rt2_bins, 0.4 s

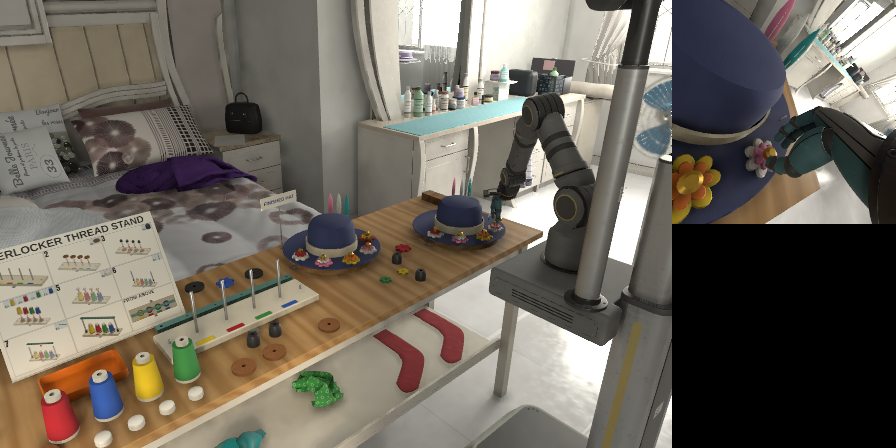R 458 -251 77, 0 0 -100, 72 -69 0, 22, tips 13 22 105, 20 57 106, 5 57 105. Base. Camera -484 1195 784, 72 -56 -40, -62 -78 -2

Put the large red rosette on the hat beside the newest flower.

0 128 128 134 128 128 128 183 128 128 128 128 128 128 128 128 128 128 128 128
